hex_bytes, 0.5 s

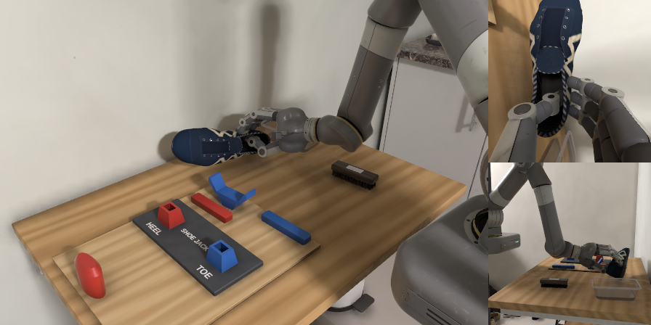R 11 493 1044, -82 25 52, -5 -93 36, 4, tips 0 -17 175, 30 3 175, 0 10 178, -30 7 177. Base. Camera 588, 0 49 87, 100 1 0

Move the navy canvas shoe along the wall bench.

7727A295A77788F5A8FFF800800800800800800800800800800800800800800800
